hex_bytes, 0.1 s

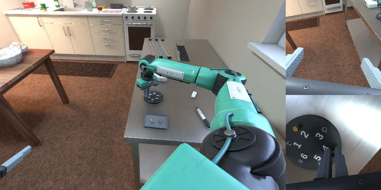R 24 546 661, 0 100 1, -81 0 -59, 7. L -377 354 218, 11 38 92, 93 29 -23, 110. Camera 586, 0 64 77, 100 0 0

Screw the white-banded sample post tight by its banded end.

800800800801805A91F6D800800800800800800000
